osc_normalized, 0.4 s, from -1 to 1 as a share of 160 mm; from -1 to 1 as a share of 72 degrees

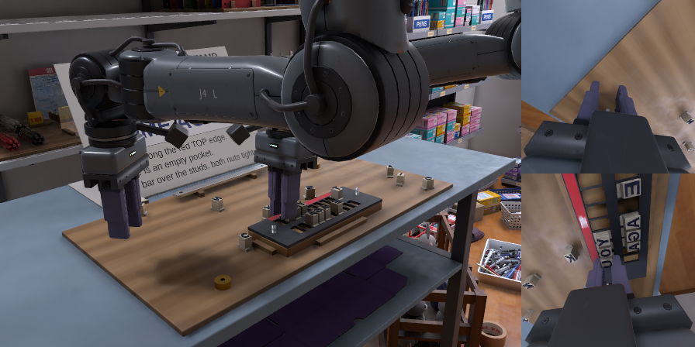R 252 53 852, -4 11 -99, -100 2 5, 15. L 345 284 876, 0 0 -100, 55 -83 0, 28. Base. Camera -245 574 1177, 68 -65 -34, -70 -72 -3

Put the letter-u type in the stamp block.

[-0.001, 0.010, -0.021, -0.058, -0.025, 0.000, 1.00, 0.000, 0.000, 0.000, 0.000, 0.000, 0.000, 0.40, 0.000, 0.000, 0.000]
